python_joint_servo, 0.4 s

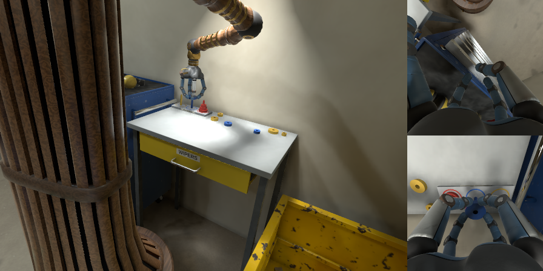R joints 29 75 -105 84 76 -74 28, 720 -100 956, 0 0 -100, 87 50 0, 44, tips 0 -21 178, 22 0 179, 1 43 178, -42 0 178. L joints 86 78 -115 141 63 -84 51, 398 339 1033, 0 0 -100, -99 14 0, 20, tips 0 14 179, 140 0 161, 0 -26 179, -45 0 179. Torso joints 511. Base. Camera -623 -560 1342, 88 24 -41, 30 -95 8
right.servo_j([0.509, 1.312, -1.831, 1.461, 1.330, -1.292, 0.497])
right.gripper.move(0.044)
right.move_thumb(0.000, -0.021, 0.178)
right.move_index(0.022, 0.000, 0.179)
right.move_middle(0.001, 0.043, 0.178)
right.move_ring(-0.042, 0.000, 0.178)
left.servo_j([1.494, 1.353, -2.005, 2.455, 1.092, -1.475, 0.892])
left.gripper.move(0.020)
left.move_thumb(0.000, 0.014, 0.179)
left.move_index(0.140, 0.000, 0.161)
left.move_middle(0.000, -0.026, 0.179)
left.move_ring(-0.045, 0.000, 0.179)
torso.move(0.511)
base.move(0.000, 0.000, 0.000)

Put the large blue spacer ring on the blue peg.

right.servo_j([0.506, 1.303, -1.841, 1.449, 1.323, -1.280, 0.494])
right.gripper.move(0.029)
right.move_thumb(0.000, -0.013, 0.174)
right.move_index(0.008, 0.001, 0.172)
right.move_middle(0.000, 0.027, 0.172)
right.move_ring(-0.028, 0.001, 0.173)
left.servo_j([1.494, 1.354, -2.002, 2.456, 1.095, -1.476, 0.893])
left.move_middle(0.000, -0.025, 0.179)
left.move_ring(-0.045, 0.000, 0.180)
torso.move(0.510)
